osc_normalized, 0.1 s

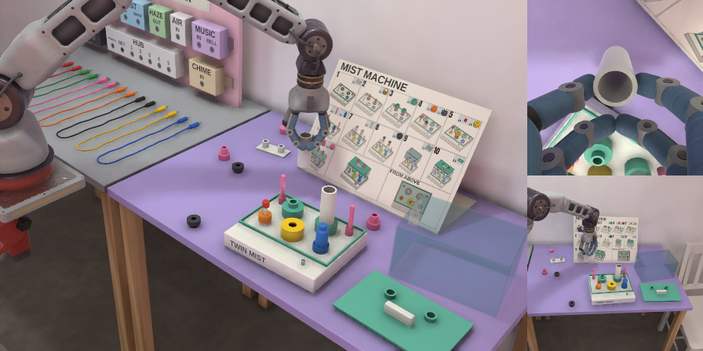R 791 -457 906, 0 0 -100, 68 -74 0, 25, tips 18 -20 147, 18 21 146, -18 6 142, -18 -6 142. Base. Camera -265 -1258 1634, 64 56 -53, 67 -74 3

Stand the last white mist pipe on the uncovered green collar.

[-0.101, -0.093, 0.019, 0.000, 0.000, 0.000, 0.83, 0.000, 0.000, 0.000, 0.000, 0.000, 0.000, 0.000, 0.000, 0.000, 0.000, 0.000, 0.000, 0.000, 0.000, 0.000]
